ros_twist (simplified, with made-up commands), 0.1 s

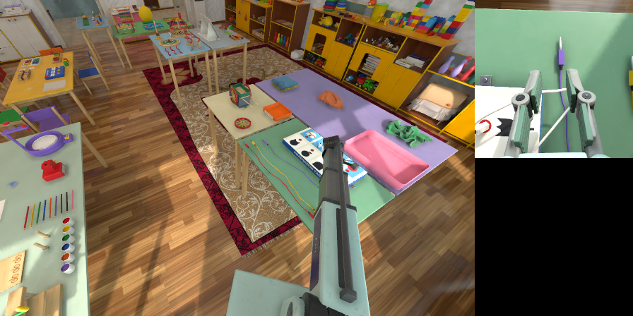R 674 -216 123, -42 -46 -78, -73 68 0, 28. Base. Camera 31 187 944, 64 15 -75, 22 -98 0

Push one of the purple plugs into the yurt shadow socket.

twist: {linear: {x: -0.040, y: -0.019, z: -0.062}, angular: {x: -0.16, y: 0.12, z: 0.00}}
gripper: {position: 0.028}
cmd_vel: {linear: {x: 0.000, y: 0.000}, angular: {z: 0.00}}
